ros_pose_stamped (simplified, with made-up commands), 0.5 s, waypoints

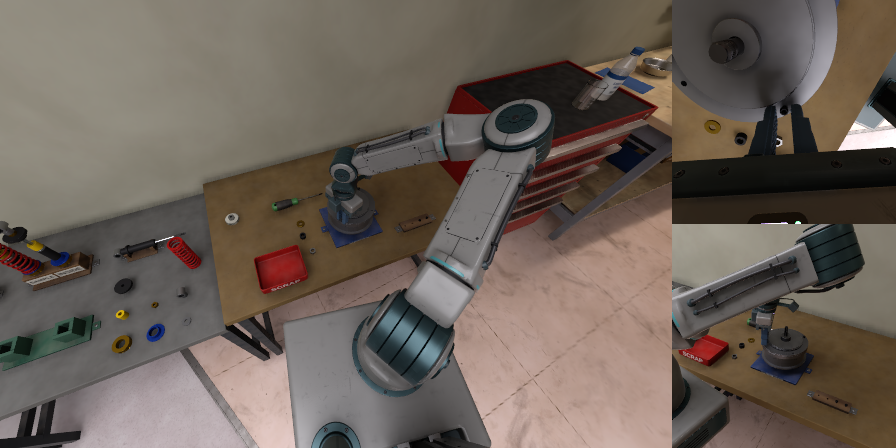R 469 8 116, 0 1 -100, -86 -50 -1, 14. Base. Head -12 55. Camera -7 134 796, 55 -12 -82, -22 -98 0
pose: {position: {x: 0.4694, y: 0.0077, z: 0.1162}, orientation: {x: -0.867, y: 0.498, z: 0.004, w: 0.006}}
gripper: {position: 0.0143}
base: {forward: 0.0000, left: 0.0000, turn_left: 0.000}
head: {pan: -0.217, tilt: 0.968}

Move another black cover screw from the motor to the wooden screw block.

pose: {position: {x: 0.4695, y: 0.0078, z: 0.1161}, orientation: {x: -0.867, y: 0.498, z: 0.006, w: 0.005}}
gripper: {position: 0.0003}
head: {pan: -0.216, tilt: 0.968}
